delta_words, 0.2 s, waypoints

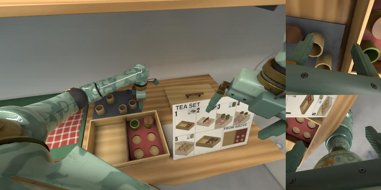R 231 251 143, -1 100 0, 80 1 -61, 110. L -13 522 418, -1 100 -1, 7 -1 -100, 68. Base. Head 25 48. Camera 641, 0 74 67, 100 0 0

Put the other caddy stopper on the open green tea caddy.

R right 0 L left 10 away 20 ccw 9 B500500500
